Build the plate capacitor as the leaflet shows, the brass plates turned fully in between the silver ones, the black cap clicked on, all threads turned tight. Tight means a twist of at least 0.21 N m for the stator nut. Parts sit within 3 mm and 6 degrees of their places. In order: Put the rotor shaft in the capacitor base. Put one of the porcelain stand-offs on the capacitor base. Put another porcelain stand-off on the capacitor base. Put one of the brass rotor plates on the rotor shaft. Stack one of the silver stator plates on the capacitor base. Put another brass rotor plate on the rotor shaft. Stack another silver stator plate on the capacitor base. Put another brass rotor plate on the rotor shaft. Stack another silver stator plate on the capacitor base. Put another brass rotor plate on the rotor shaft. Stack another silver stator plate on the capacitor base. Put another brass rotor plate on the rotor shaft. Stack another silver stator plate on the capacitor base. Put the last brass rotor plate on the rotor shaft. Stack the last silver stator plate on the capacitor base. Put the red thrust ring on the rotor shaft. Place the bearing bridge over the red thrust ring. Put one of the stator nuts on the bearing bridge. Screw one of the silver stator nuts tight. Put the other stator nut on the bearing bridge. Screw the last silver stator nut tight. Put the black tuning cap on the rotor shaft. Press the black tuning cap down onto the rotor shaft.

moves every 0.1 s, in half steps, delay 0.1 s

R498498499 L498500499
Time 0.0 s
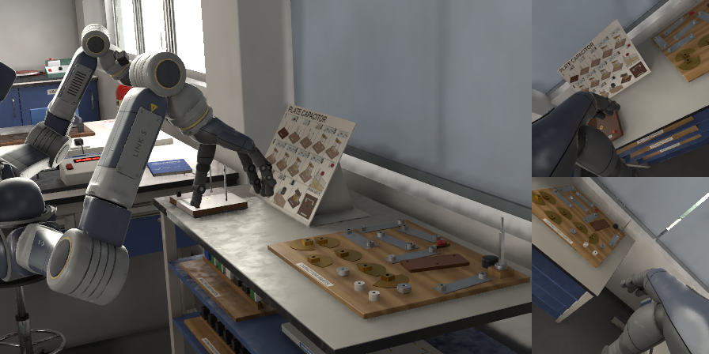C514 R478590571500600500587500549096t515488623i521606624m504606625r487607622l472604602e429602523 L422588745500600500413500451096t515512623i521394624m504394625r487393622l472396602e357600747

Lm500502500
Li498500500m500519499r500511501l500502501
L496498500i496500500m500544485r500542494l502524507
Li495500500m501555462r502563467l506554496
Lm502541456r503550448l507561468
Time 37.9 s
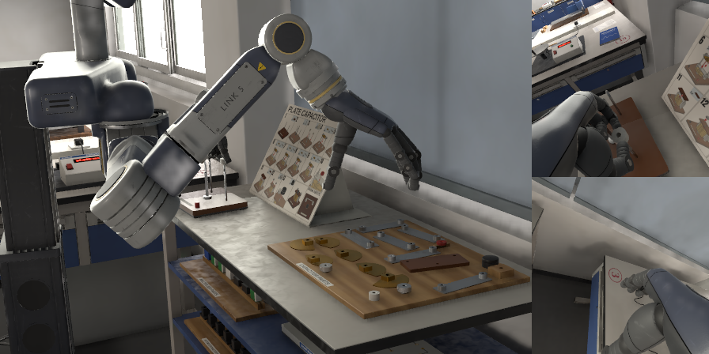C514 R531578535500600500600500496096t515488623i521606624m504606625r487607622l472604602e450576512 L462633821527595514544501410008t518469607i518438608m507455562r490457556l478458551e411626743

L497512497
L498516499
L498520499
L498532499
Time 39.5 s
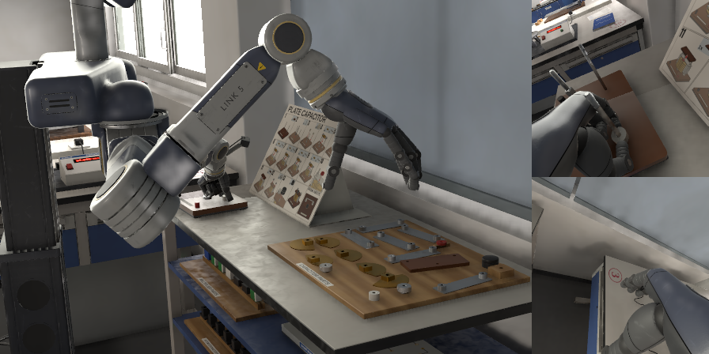C514 R531578535500600500600500496096t515488623i521606624m504606625r487607622l472604602e450576512 L462661820528595515544501410008t517469606i518438609m507455562r490457556l478458551e409636731

hold
Lt500498499i501505498
L498498499t500501500i500501500
Lt500502500i500499500
Lt500503500i500497500
Lt500504500i500496500
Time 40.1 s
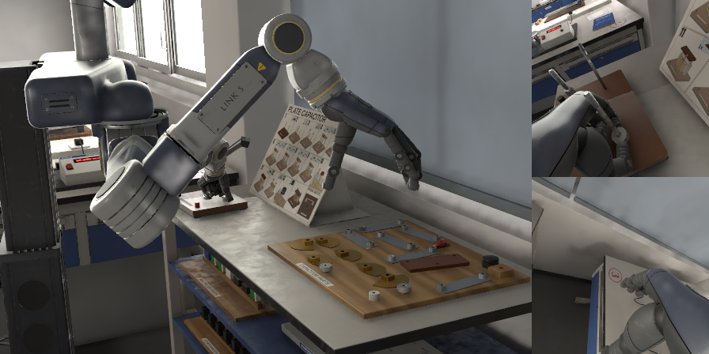C514 R531578535500600500600500496096t515488623i521606624m504606625r487607622l472604602e450576512 L462661820528595515544501410009t517470606i518437609m507455562r490457556l478458551e409636731

Lt499507500i499492499m500501503r500501502l500501501
Lt500505500i499494499m500501506r500504503l501502505
Lr500501505l500501503
Lm500500506r500501504l501502505
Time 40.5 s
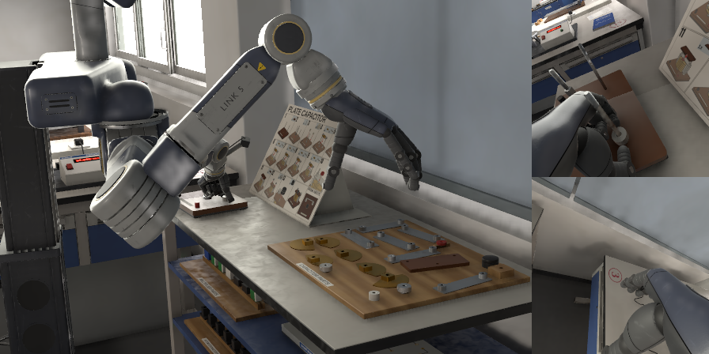C514 R531578535500600500600500496096t515488623i521606624m504606625r487607622l472604602e450576512 L462661820528595515544501410019t517477606i518430608m507456565r490459557l478459552e409636731

Lm500500505r500499505l500500503
Lm500501505
L498498499r500500503l500500502
L498482499r500500502
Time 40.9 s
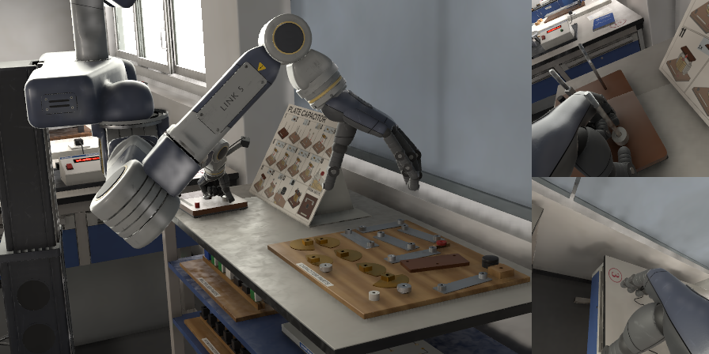C514 R531578535500600500600500496096t515488623i521606624m504606625r487607622l472604602e450576512 L462661820528595515544501410020t517477606i517429608m507456572r490459563l478460557e409636731

L498454499
L498426499r500501501l501500501e498476530
L498404499r500501501e500466541
L501394498l500501501e507462544
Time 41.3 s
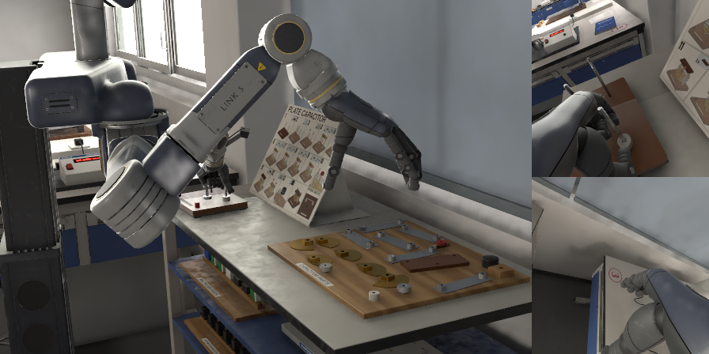C514 R531578535500600500600500496096t515488623i521606624m504606625r487607622l472604602e450576512 L462652820528595515544501410019t517477606i517429608m507457574r490459565l478460559e409633734

L506392492e513460545
L521412472500506500500e514470532
L544450443500514500500e515492511
L560480421500520500500e516508494
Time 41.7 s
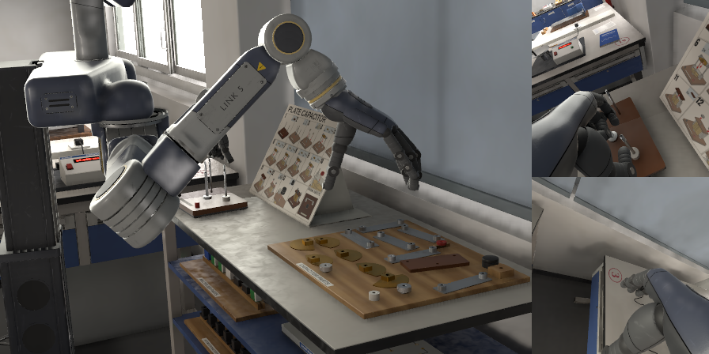C514 R531578535500600500600500496096t515488623i521606624m504606625r487607622l472604602e450576512 L464630817528595515543502410019t517477606i517429608m507457574r490460566l478461560e411626742

L565496415498522499500
L565502415498522499500l501500500
L563506414499522502500
L563506414500522500500e521510487
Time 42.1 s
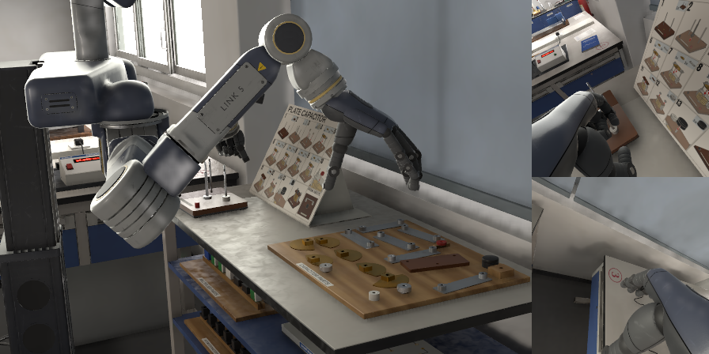C514 R531578535500600500600500496096t515488623i521606624m504606625r487607622l472604602e450576512 L478628799530595510528501404019t517477606i517429608m507457574r490460566l478461560e415629740

L561506413498522499500e520508489
L560506412498522499500e524508489
L560506412498522499500e526508490
L558506412500522500500e528506490
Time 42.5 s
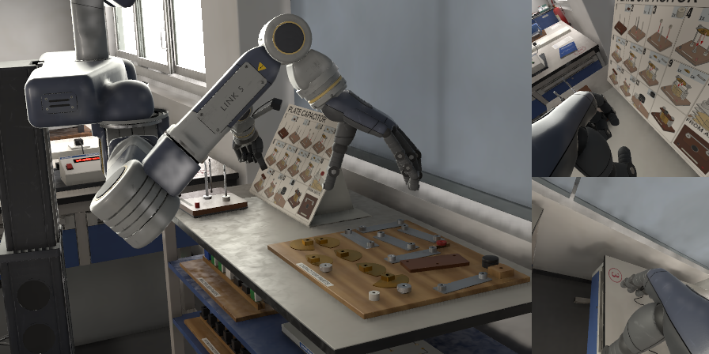C514 R531578535500600500600500496096t515488623i521606624m504606625r487607622l472604602e450576512 L492630780531595505512501401019t517477606i517429608m507457574r490460566l479461560e420631737

L556508411500522500500e531504489
L556508411498520499500e533502490
L554508410498520499500e535500489
L551508407500522500500e535500489
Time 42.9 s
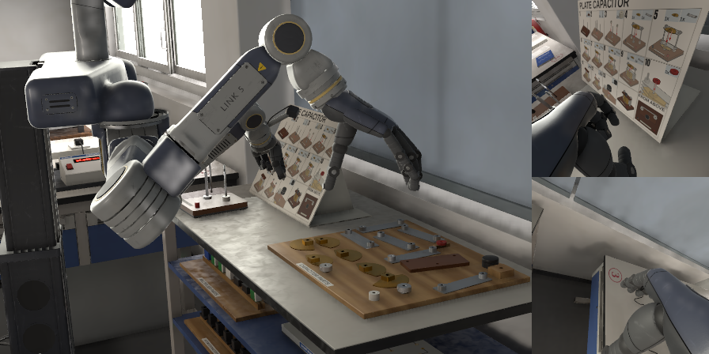C514 R531578535500600500600500496096t515488623i521606624m504606625r487607622l472604602e450576512 L505632759531595500496501400019t517477606i517429608m507457574r490460566l479461560e426632734

L549510406500522500500e536500487
L549510406498522499500e538498488
L547510407498522499500e539498486
L543510405498522499500e539496484
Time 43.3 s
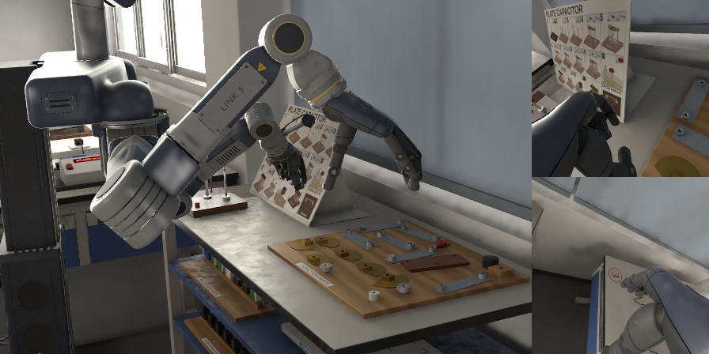C514 R531578535500600500600500496096t515488623i521606624m504606625r487607622l472604602e449576512 L516634738530595495480501402019t517477606i517429608m507457574r490460566l479461560e434632732

L542512403500522500500e540496483
L538514401500522500500e541496481
L536514402498522499500e540496478
L531514402498522499500e539494475
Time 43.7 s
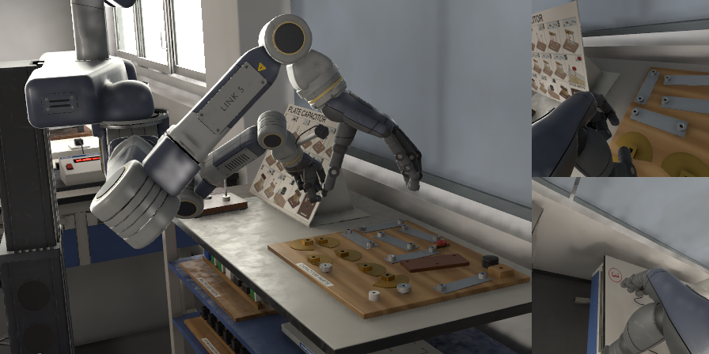C514 R531578535500600500600500496096t515488623i521606624m504606625r487607622l472604602e449576512 L526637716529595490464501407019t517477606i517429608m507457574r490460566l479461560e443631728

L529514402498522499500e540494474
L527516398500522500500e539494471
L520518398500520500500e538494468
L518518399498520499500e536494468
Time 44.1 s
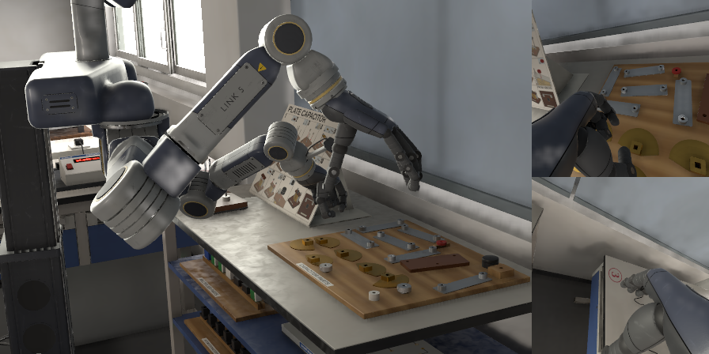C514 R531578535500600500600500496096t515488623i521606624m504606625r487607622l472604602e449576512 L533640694526595485449500414019t517477606i517429608m507457574r490460566l479461560e452630722

L516518398498522499500e535492465
L517518396498522499500e536490463
L516518398499520497500e537488459
L516518398500520500500
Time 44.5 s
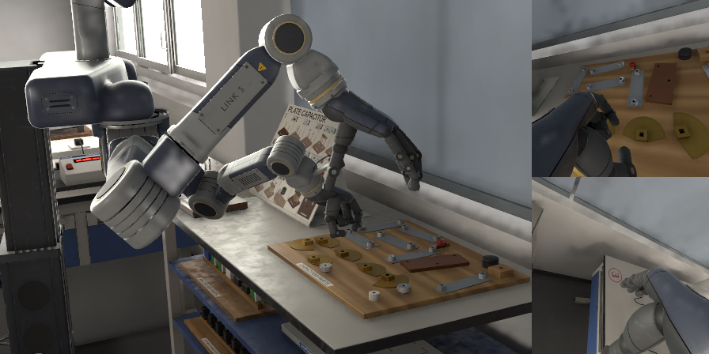C514 R531578535500600500600500496096t515488623i521606624m504606625r487607622l472604602e449576512 L537645671523595480436500423019t517477606i517429608m507457574r490460566l479461560e460628714

L516518398500522500500
L516520402498522499500
L514524408498522499500e526486461
L510530426498518499500
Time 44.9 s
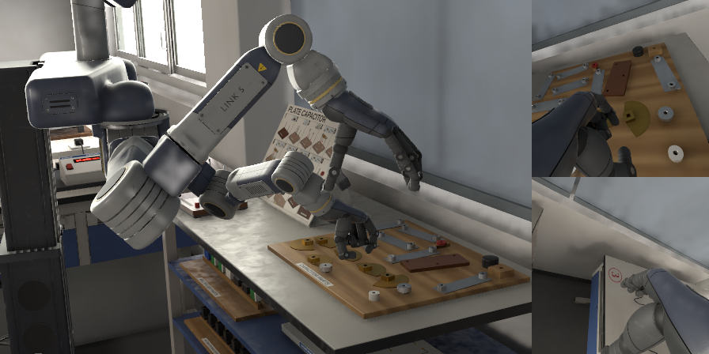C514 R531578534500600500600500496096t515488623i521606624m504606625r487607622l472604602e449576512 L541649648520595477424500434019t517477606i517429608m507457574r490460566l479461560e467626703

L507540449
L504536471
hold
L497502501
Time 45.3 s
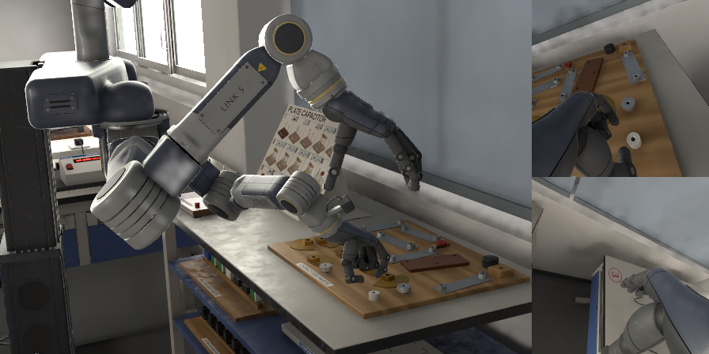C514 R531578534500600500600500496096t515488623i521606624m504606625r487607622l472604602e449576512 L543657635518595475419500441019t517477606i517429608m507457574r490460566l479461560e470625697

hold
hold
L503512493
L509526484
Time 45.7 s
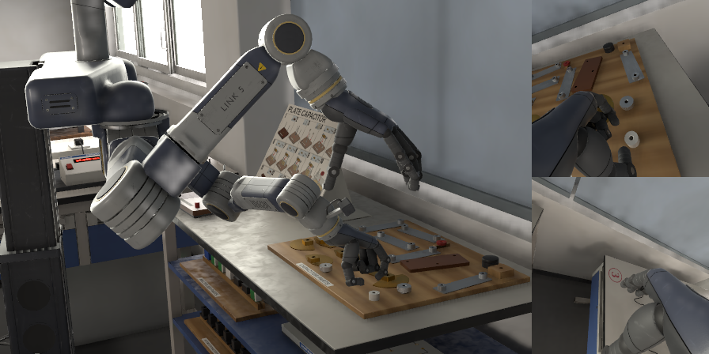C514 R531578535500600500600500496096t515488623i521606624m504606625r487607622l472604602e449576512 L543657635518595475420500441019t517477606i517429608m507457574r490460566l479461560e469625697

L507532488
L504530495501502498500
L499520502
L497506503
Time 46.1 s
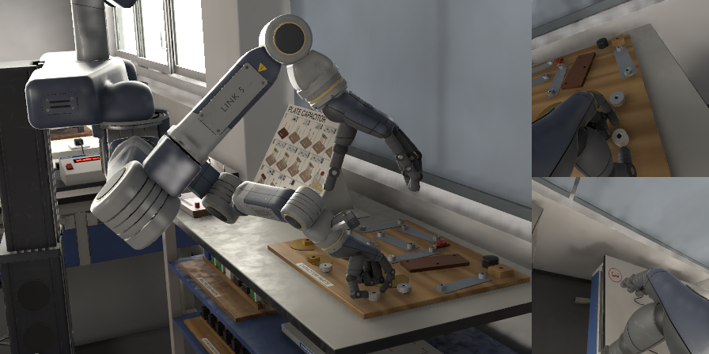C514 R531578534500600500600500496096t515488623i521606624m504606625r487607622l472604602e449576512 L545664632518595475419500441019t517477606i517429608m507457574r490460566l479461560e469625694

hold
hold
Lt500496500i500504500
Lt500495500i500505500
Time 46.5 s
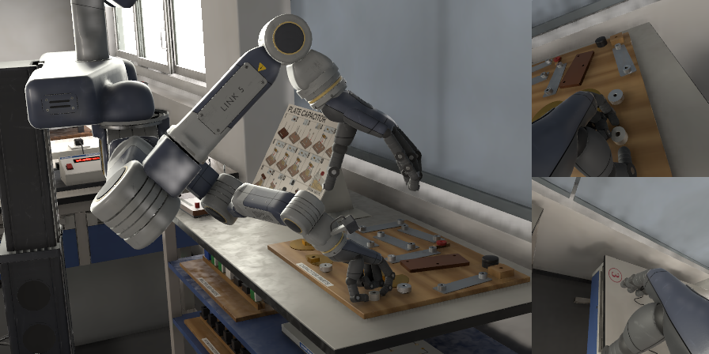C514 R531578535500600500600500496096t515488623i521606624m504606625r487607622l472604602e449576512 L544665632518595475419500441019t517477606i517429608m507457574r490460566l479461560e469626694

Li500505500
Li500505500
Lt500499500i500505500
Lt501498500i501505500
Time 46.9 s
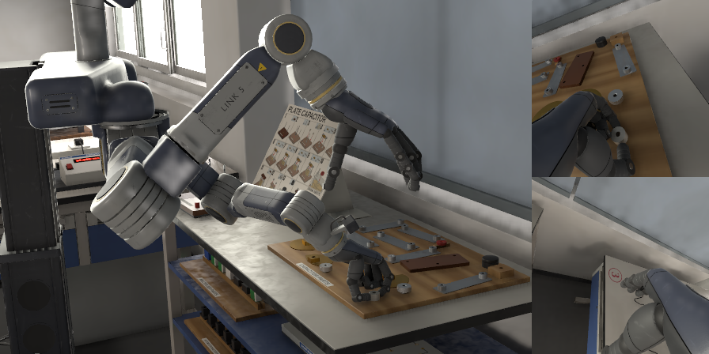C514 R531578535500600500600500496096t515488623i521606624m504606625r487607622l472604602e449576512 L544665632518595475419500441011t517472606i518436608m507457574r490460566l479461560e469626694

Lt501497500i501505500
Lt500500499i500501500
Lt499498499i500503498r500500499l500500499
Lt500495498i501505497m500500497r500500497l500500497
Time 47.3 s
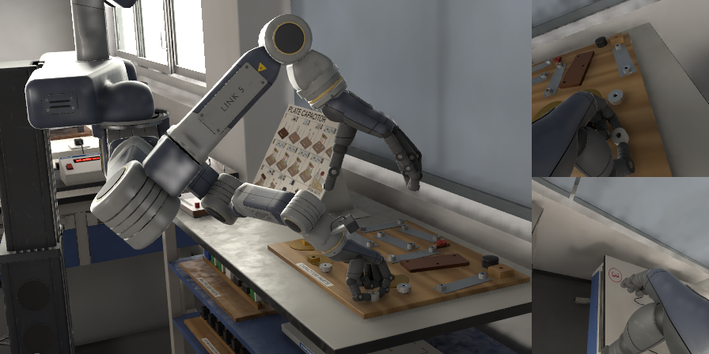C514 R531578535500600500600500496096t515488623i521606624m504606625r487607622l472604602e449576512 L544665632518595475419500441009t518472606i518438609m507457574r490460566l479461560e469626694

Lt500494498i501506497
Li501506497m500500497r500500497l501500497
Lt501493497i502508496m500500497r500500497l501499497
Lm500500497r500500497
